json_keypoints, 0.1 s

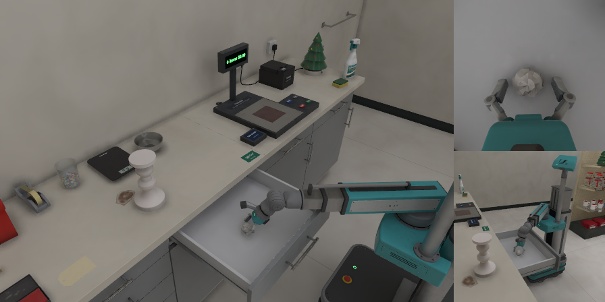R 573 481 17, 43 40 -81, 68 -73 0, 69. Camera -4 1283 1130, 53 -62 -58, -76 -65 0
{"arm": {"points": [521.9, 433.1, 114.9, 542.9, 513.5, 17.7, 603.0, 448.5, 17.2]}}

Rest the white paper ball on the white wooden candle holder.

{"arm": {"points": [521.7, 432.8, 114.6, 554.3, 501.1, 17.5, 591.6, 460.7, 17.2]}}
